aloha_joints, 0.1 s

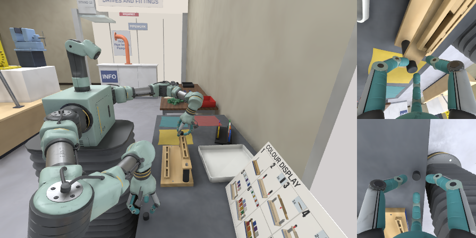R joints 86 66 -102 141 -134 97 77, 310 -283 62, 1 0 -100, -86 50 0, 46, tips 0 -31 147, 27 16 147, -27 15 146. L joints 91 33 -95 86 -123 129 -113, 476 213 129, -34 11 -93, -49 -87 7, 43, tips 0 31 147, 22 -14 144, -27 -15 147. Torso joints 342. Base. Camera 406 -779 617, 5 93 -37, 100 -5 1
[1.596, 0.578, -1.662, 1.501, -2.143, 2.248, -1.967, 0.30, 0.000, 0.031, 0.147, 0.022, -0.014, 0.144, -0.027, -0.015, 0.147, 1.504, 1.160, -1.786, 2.466, -2.331, 1.700, 1.338, 0.33, 0.000, -0.031, 0.147, 0.027, 0.016, 0.147, -0.027, 0.015, 0.146, 0.342, 0.000, 0.000, 0.000]

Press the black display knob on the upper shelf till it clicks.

[1.574, 0.604, -1.641, 1.533, -2.159, 2.210, -1.929, 0.46, 0.000, 0.032, 0.147, 0.049, -0.034, 0.150, -0.027, -0.015, 0.147, 1.490, 1.155, -1.791, 2.457, -2.343, 1.689, 1.341, 0.24, 0.000, -0.027, 0.145, 0.022, 0.013, 0.145, -0.022, 0.013, 0.144, 0.341, 0.000, 0.000, 0.000]
